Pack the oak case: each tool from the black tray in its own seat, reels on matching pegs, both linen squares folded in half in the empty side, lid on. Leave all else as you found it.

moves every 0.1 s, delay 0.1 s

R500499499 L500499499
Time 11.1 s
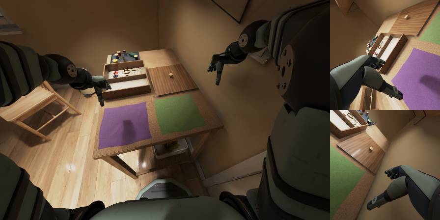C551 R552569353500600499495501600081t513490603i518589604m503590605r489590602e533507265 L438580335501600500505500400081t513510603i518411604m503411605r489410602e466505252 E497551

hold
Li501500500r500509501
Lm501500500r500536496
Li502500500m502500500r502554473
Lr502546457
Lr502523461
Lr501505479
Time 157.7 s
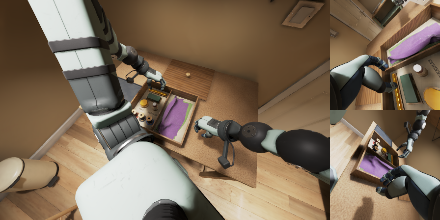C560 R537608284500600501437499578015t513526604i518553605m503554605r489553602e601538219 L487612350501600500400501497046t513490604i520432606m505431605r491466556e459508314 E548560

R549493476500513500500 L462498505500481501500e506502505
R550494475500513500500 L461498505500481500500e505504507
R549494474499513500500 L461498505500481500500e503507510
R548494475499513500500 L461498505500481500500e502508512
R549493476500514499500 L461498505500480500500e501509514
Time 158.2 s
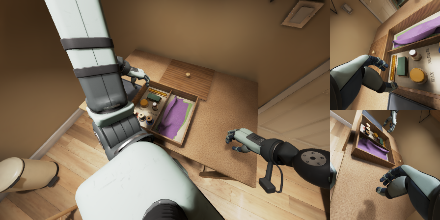C560 R563605272499600500457499590015t513526604i518553605m503554605r489553602e607542190 L466611354500600500407500463046t513490604i520432606m505431605r491466556e461509317 E548560

R549494476500514500500 L461498505500481500500e498510514
R548494475499513500500 L461498506501481500500e491508508
R548494475499513500500 L462499505500481500500
R547493476500513500500 L467498504500484500500
R548493475500513500500 L473499503500487500500
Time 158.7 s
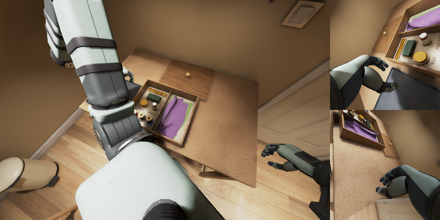C560 R589601260499600500480500598015t513526604i518553605m503554605r489553602e604549169 L446610357500600500426500433046t513490604i520432606m505431605r491466556e458513322 E548560

R548494476499513500500 L485499502500492501500
R545495478499512500500
R537496481500510500500
R525497486500507499500 L500500499
R513497492500504499500
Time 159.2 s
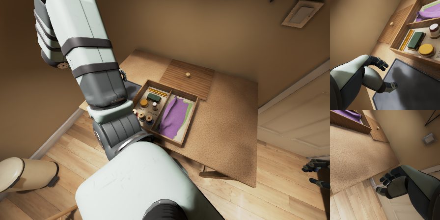C560 R614598249499600500503500600015t513526604i518553605m503553605r489553602e600555159 L439610358500600500435500424046t513490604i520432606m505431605r491466556e455514321 E548560

hold
hold
hold
R499500500
hold
R499500500 L499499499
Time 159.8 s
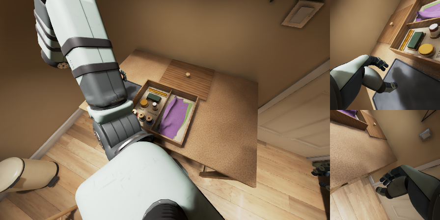C560 R616598248500600500506500600015t513526604i518553605m503554605r489553602e601555159 L439610358500600500435500424046t513490604i520432606m505431605r491466556e455514321 E548560

R499500500
R499500500
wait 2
B500497498
B502486493
B504472486
L503497496501500500500 B505458479
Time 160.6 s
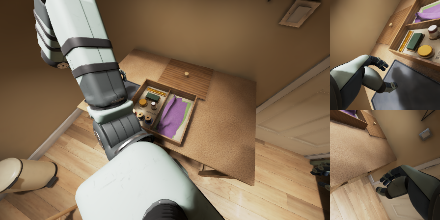C560 R617597248501600500506500600015t513526604i518553605m503554605r489553602e602555159 L439611357500600499435500424046t513490604i520432606m505431605r491466556e455514321 E548560

B505447473
B506441470
B506439469
B506441470
B506448474
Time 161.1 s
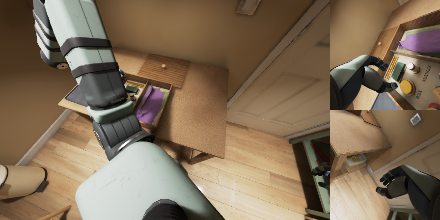C560 R616598248500600500506500600015t513526604i518553605m503553605r489553602e599555162 L438610358500600500435500424046t513490604i520432606m505431605r491466556e451514323 E548560

B505459479
B503471485
B501486493
hold
hold
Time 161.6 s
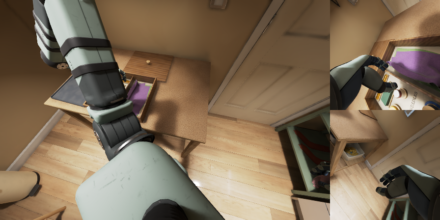C560 R616598249500600500506500600015t513526604i518553605m503554605r489553602e600554160 L438609358500600500435500424046t513490604i520432606m505431605r491466556e453514322 E548560

hold
hold
hold
hold
hold
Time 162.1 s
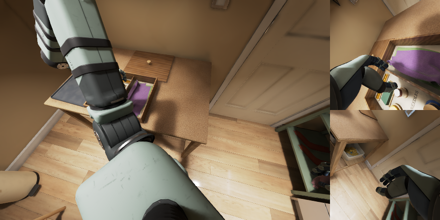C560 R616598248500600500506500600015t513526604i518553605m503553605r489553602e600555159 L438610358500600500435500424046t513490604i520432606m505431605r491466556e454514321 E548560

hold
L504500510e507505508
L509501522e514509515
L514502536e515511516
L518502545
